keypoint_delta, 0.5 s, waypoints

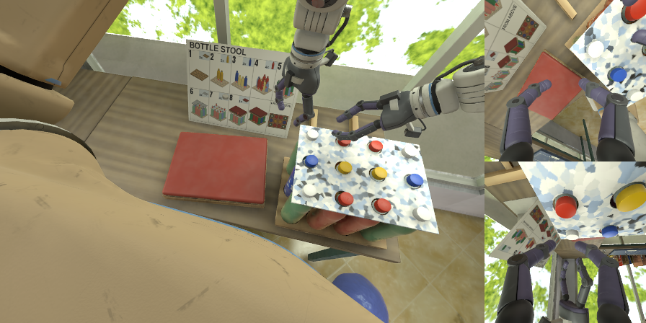R 242 400 320, -58 77 28, -43 0 -90, 30, tips 0 -24 146, 0 23 147. L 118 391 352, 0 100 0, 54 0 -84, 44, tips 0 30 146, 0 -30 146. Base. Head 31 61. Camera 1478, -1 88 48, 100 1 0

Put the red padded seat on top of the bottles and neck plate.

R499500500498501496502501504t500501499i500500500 L498499500503501496498501503t500500500i500500500 B472618541
